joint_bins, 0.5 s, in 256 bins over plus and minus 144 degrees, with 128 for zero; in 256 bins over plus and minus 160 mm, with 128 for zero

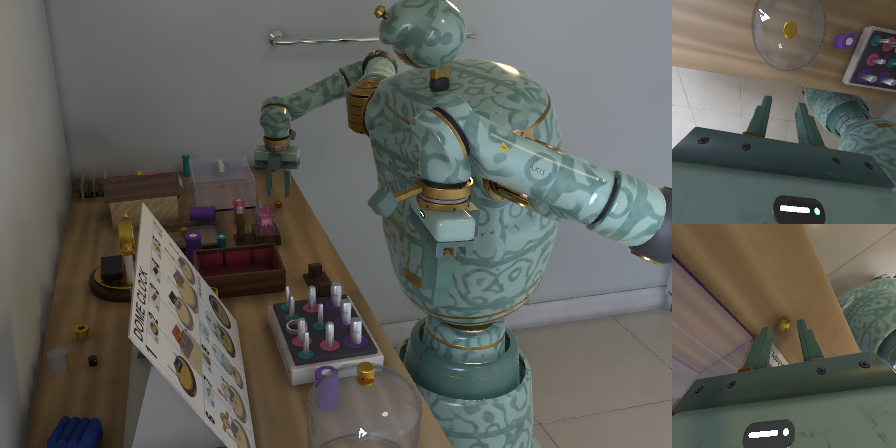R joints 98 133 -106 122 -121 83 94, 175 -563 788, -1 1 -100, -78 62 1, 36. L joints 132 75 -91 113 163 -142 76, 428 381 1035, 1 0 -100, -35 -94 0, 34. Torso joints 207. Base. Camera 961 997 1493, -48 -77 -42, -85 52 1

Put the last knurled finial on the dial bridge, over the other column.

129 126 124 126 127 125 130 83 128 128 128 128 128 128 128 78 128 128 128 128
